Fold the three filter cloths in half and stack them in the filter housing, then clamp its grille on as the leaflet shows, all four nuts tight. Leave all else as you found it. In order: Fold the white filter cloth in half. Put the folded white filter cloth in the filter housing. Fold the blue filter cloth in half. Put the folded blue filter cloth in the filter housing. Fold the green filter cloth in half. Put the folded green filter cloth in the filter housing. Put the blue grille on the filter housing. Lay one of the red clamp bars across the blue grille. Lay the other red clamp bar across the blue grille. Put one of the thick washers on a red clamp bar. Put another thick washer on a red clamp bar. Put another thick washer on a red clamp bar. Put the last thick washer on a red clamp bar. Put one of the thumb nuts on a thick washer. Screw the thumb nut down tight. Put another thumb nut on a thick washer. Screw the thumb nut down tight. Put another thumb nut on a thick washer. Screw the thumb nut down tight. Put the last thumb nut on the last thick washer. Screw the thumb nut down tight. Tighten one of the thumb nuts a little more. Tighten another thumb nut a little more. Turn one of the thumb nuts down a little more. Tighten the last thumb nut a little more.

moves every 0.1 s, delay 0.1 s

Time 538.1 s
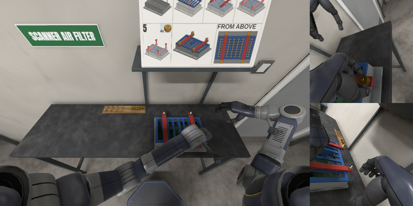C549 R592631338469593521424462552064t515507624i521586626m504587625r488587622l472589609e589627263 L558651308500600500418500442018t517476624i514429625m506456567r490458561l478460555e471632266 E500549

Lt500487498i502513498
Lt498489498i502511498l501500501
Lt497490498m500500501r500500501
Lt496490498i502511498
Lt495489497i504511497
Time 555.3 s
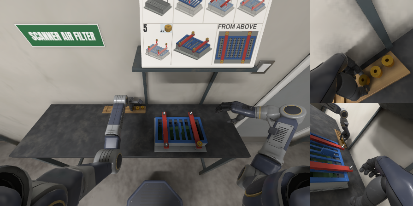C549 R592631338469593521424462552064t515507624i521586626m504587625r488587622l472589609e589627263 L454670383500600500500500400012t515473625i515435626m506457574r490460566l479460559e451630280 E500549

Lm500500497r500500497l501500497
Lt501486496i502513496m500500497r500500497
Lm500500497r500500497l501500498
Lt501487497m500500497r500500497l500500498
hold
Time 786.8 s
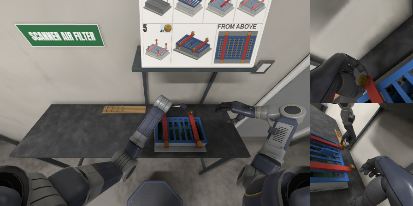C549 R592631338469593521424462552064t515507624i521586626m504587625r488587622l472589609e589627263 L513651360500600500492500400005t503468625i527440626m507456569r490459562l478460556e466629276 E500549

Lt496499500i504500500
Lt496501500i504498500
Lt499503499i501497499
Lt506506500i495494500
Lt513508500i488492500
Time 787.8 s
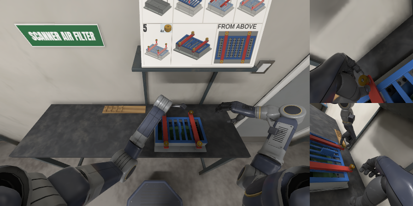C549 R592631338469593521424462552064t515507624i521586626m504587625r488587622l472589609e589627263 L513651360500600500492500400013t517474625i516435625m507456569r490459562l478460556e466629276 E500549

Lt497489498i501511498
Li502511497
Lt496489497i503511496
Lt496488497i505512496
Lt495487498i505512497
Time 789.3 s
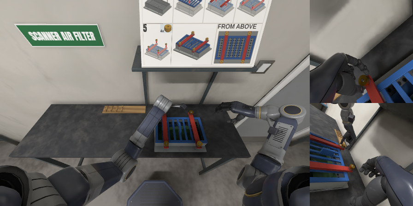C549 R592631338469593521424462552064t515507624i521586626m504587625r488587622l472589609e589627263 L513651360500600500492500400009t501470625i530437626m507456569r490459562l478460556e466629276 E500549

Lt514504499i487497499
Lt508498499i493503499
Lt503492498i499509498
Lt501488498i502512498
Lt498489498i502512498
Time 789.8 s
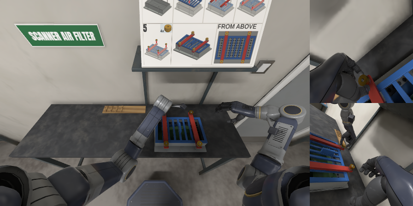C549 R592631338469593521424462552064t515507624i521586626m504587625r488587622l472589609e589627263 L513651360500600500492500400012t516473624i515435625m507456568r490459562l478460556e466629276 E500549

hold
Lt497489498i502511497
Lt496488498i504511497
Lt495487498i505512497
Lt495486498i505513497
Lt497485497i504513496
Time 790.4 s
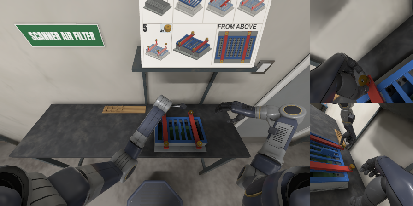C549 R592631338469593521424462552064t515507624i521586626m504587625r488587622l472589609e589627263 L513651360500600500492500400010t510472625i521437626m507456569r490459562l478460556e466629276 E500549

Lt498485497i502514496
Lt500485498
Lt497496500i503503500
Lt496500500i504500500
Lt496501500i504498500
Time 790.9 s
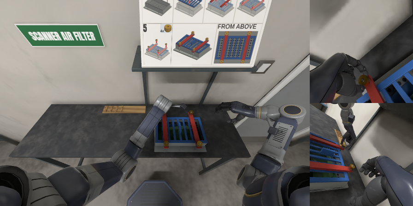C549 R592631338469593521424462552064t515507624i521586626m504587625r488587622l472589609e589627263 L513651360500600500492500400004t502467625i528441626m507456569r490459562l478460556e466629276 E500549

Lt500504500i500496500
Lt507507500i493493500
Lt514508500i487493500
Lt516506500i486495500
Lt511500499i491500499
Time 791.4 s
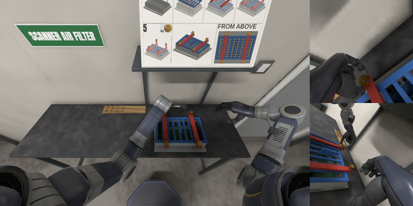C549 R592631338469593521424462552064t515507624i521586626m504587625r488587622l472589609e589627263 L513651360500600500492500400014t506474625i524434626m507456569r490459562l478460556e466629276 E500549

Lt505494499i497506499
Lt501488498i501512498
Lt500488498i501512498
Lt498489498i502511498
Lt497489498i502511497
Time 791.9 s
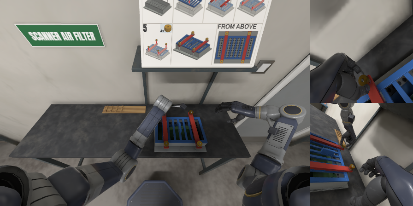C549 R592631338469593521424462552064t515507624i521586626m504587625r488587622l472589609e589627263 L513651360500600500492500400011t516472625i515436626m507456568r490459562l478460556e466629276 E500549

Lt496489498i504511497
Lt495488497i504512496
Lt495487497i505512496
Lt496485498i504513497
Lt497485498i503513497
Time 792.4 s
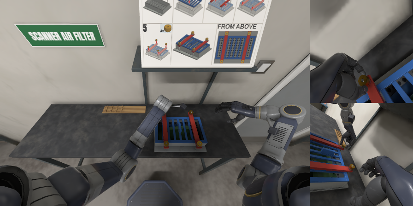C549 R592631338469593521424462552064t515507624i521586626m504587625r488587622l472589609e589627263 L513651360500600500492500400010t509472625i522437625m507456569r490459562l478460556e466629276 E500549

Lt499485498i501513497
Lt501486498i499513497
Lt496498500i504501500
Lt495501500i505499500
Lt498503499i503497499
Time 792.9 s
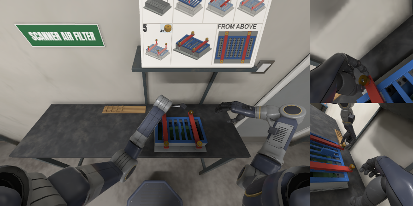C549 R592631338469593521424462552064t515507624i521586626m504587625r488587622l472589609e589627263 L513651360500600500492500400004t500467625i529441626m507456569r490459562l478460556e466629276 E500549

Lt504506500i496494500
Lt512508500i489492500
Lt516507500i485493500
Lt513503500i489498500
Lt507497499i495504499
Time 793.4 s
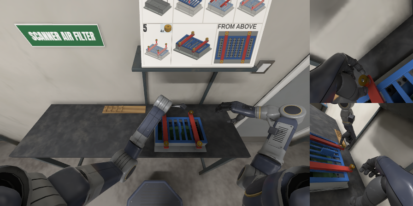C549 R592631338469593521424462552064t515507624i521586626m504587625r488587622l472589609e589627263 L513651360500600500492500400017t513476625i518432626m507456569r490459562l478460556e466629276 E500549

Lt502490498i499510498
Lt500487498i501513498
Lt498489498
Lt497489498i502511497
Li503511497
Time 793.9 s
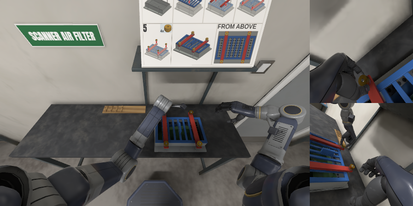C549 R592631338469593521424462552064t515507624i521586626m504587625r488587622l472589609e589627263 L513651360500600500492500400012t516472625i515436626m507456568r490459562l478460556e466629276 E500549

Lt496488497i505512496
Lt495487497i505512496
Lt495486498i505513497
Lt496485498i503513497
Lt499485498i502513497
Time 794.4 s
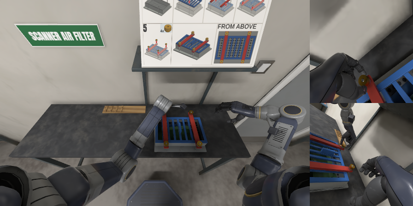C549 R592631338469593521424462552064t515507624i521586626m504587625r488587622l472589609e589627263 L513651360500600500492500400008t506470625i525439626m507456569r490459562l478460556e466629276 E500549

Lt501485498i500513496
Lt497497500i503502500
Lt495500500i504499500
Lt496502500i503498500
Lt501504500i499495500
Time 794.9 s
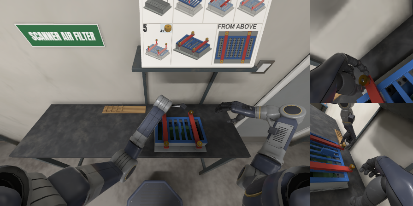C549 R592631338469593521424462552064t515507624i521586626m504587625r488587622l472589609e589627263 L513651360500600500492500400005t499468625i531440626m507456569r490459562l478460556e466629276 E500549

Lt509507500i492493500
Lt515508500i486493500
Lt515506500i486495500
Lt510499499i492501499
Lt504492498i498508498
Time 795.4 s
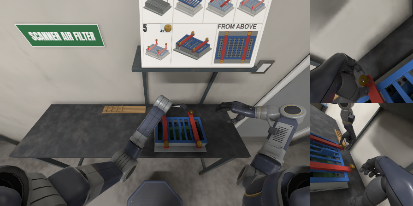C549 R592631338469593521424462552064t515507624i521586626m504587625r488587622l472589609e589627263 L513651360500600500492500400017t515476625i516432626m507456569r490459562l478460556e466629276 E500549

Lt501488498i501513498
Lt498489498i502512498
hold
L499500499t497489498i503511497
Lt496488498i504511497
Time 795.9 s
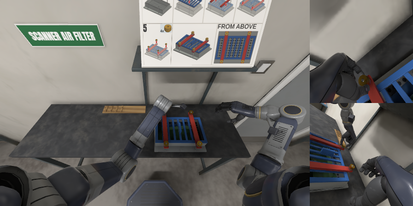C549 R592631338469593521424462552064t515507624i521586626m504587625r488587622l472589609e589627263 L513651360500600500492500400012t516473625i516436626m507456568r490459562l478460556e466629276 E500549

Lt495487498i504512497
Lt495486497i504512496
Lt496485497i504513496
Lt498485498i503514497
Lt500485498
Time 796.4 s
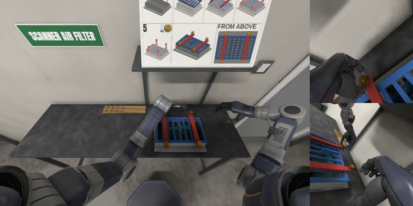C549 R592631338469593521424462552064t515507624i521586626m504587625r488587622l472589609e589627263 L513651360500600500492500400007t505469625i526440625m507456569r490459562l478460556e466629276 E500549

Lt497496500i503503500
Lt496499500i503500500
Lt496501500i505498500
Lt499503500i501496500
Lt506506500i495493500
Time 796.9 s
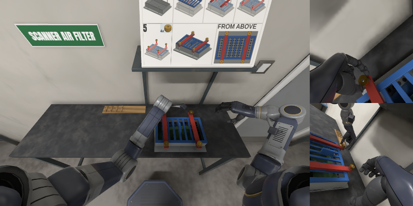C549 R592631338469593521424462552064t515507624i521586626m504587625r488587622l472589609e589627263 L513651360500600500492500400006t499469625i532439626m507456569r490459562l478460556e466629276 E500549

Lt513508500i487493500
Lt516506500i485495500
Lt512502499i490499499
Lt506495499i496505499
Lt502489498i501511498
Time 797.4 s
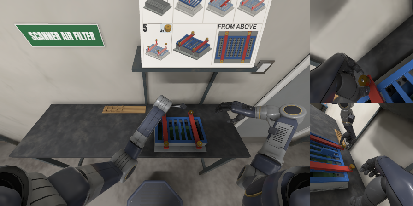C549 R592631338469593521424462552064t515507624i521586626m504587625r488587622l472589609e589627263 L513651360500600500492500400015t517474624i515434625m507456569r490459562l478460556e466629276 E500549

Lt500487498i501512498
Lt498489498
Lt497489498i502511497
Lt496489498i503511497
Lt496488497i505512496
Lt495487497i505512496
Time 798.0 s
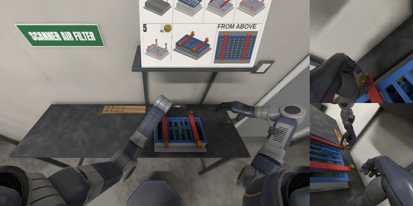C549 R592631338469593521424462552064t515507624i521586626m504587625r488587622l472589609e589627263 L513651360500600500492500400011t515472625i516436626m507456569r490459562l478460556e466629276 E500549

Lt495486498i505513497
Lt496485498i503513497
Lt499485498i502513497
Lt501485498i500513497
Lt496497500i503502500
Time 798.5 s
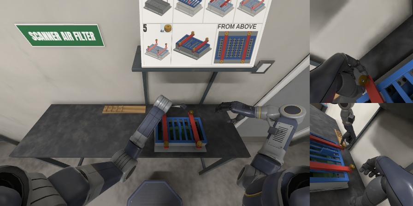C549 R592631338469593521424462552064t515507624i521586626m504587625r488587622l472589609e589627263 L513651360500600500492500400006t504469625i527440626m507456569r490459562l478460556e466629276 E500549

Lt495501500i504498500
Lt497502500
Lt503505500i498494500
Lt510508500i490492500
Lt516508500i485493500
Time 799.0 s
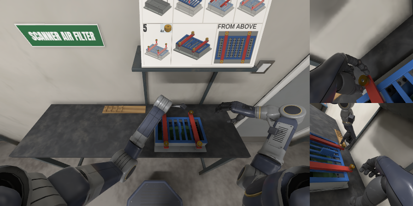C549 R592631338469593521424462552064t515507624i521586626m504587625r488587622l472589609e589627263 L513651360500600500492500400009t501470625i529437626m507456569r490459562l478460556e466629276 E500549

Lt514504499i487497499
Lt509498499i494503499
Lt503491498i499509498
Lt501488498i501512498
Lt498489498i501511498
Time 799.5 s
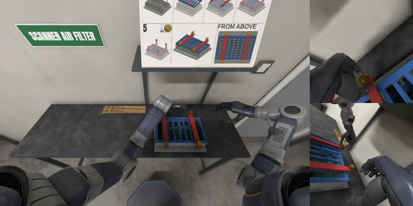C549 R592631338469593521424462552064t515507624i521586626m504587625r488587622l472589609e589627263 L513651360500600500492500400013t517474624i515435625m507456568r490459562l478460556e466629276 E500549

Li502511498
Lt497489498i503511497
Lt496488498i504511497
Lt495487498i505512497
Lt495486498i505512497
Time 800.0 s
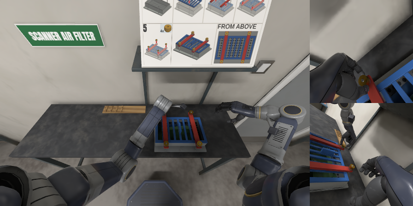C549 R592631338469593521424462552064t515507624i521586626m504587625r488587622l472589609e589627263 L513651360500600500492500400011t512472625i520437626m507456569r490459562l478460556e466629276 E500549

Lt497485498i504513497
Lt498485498i502513497
Lt500485498i500513497
Lt497496499i503503499
Lt496500499i504500499
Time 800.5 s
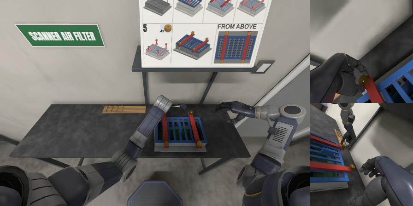C549 R592631338469593521424462552064t515507624i521586626m504587625r488587622l472589609e589627263 L513651360500600500492500400004t502468625i528442626m507456569r490459562l478460556e466629276 E500549

Lt496501500i504498500
Lt500503500i500495500
Lt507507500i493493500
Lt514508500i486492500
Lt516506500i486495500
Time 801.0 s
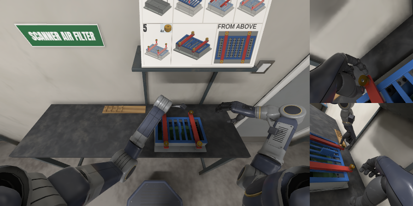C549 R592631338469593521424462552064t515507624i521586626m504587625r488587622l472589609e589627263 L513651360500600500492500400012t504472625i526435625m507456569r490459562l478460556e466629276 E500549

Lt511500500i491500500
Lt505494499i497507499
Lt501488498i501512498
Lt500488498i501512498
Lt498489498i502511498
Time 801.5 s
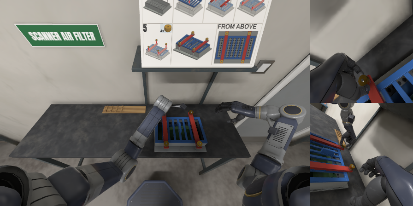C549 R592631338469593521424462552064t515507624i521586626m504587625r488587622l472589609e589627263 L513651360500600500492500400012t517472625i515436626m507456568r490459562l478460556e466629276 E500549

Lt497489497i502511497
Lt496489497i504511496
Lt495488497i505512496
Lt495487498i505512497
Lt495485498i504513497
Lt497485498i503513497
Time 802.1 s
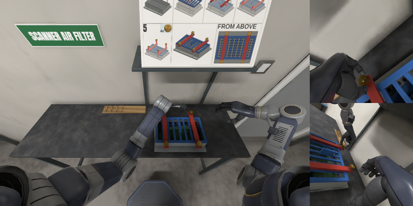C549 R592631338469593521424462552064t515507624i521586626m504587625r488587622l472589609e589627263 L513651360500600500492500400010t511472625i521437625m507456569r490459562l478460556e466629276 E500549

Lt498485498i501513497
Lt501486498i499513497
Lt495498499i503501499
Lt494500499i504498499
L499500499t496502500i502496500
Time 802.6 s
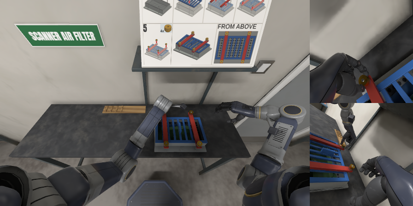C549 R592631338469593521424462552064t515507624i521586626m504587625r488587622l472589609e589627263 L513651360500600500492500400004t502468625i529442626m507456569r490459562l478460556e466629276 E500549

Lt504506500i497494500
Lt512508500i489492500
Lt516507500i485494500
Lt513503499i489498500
Lt507496499i495504499
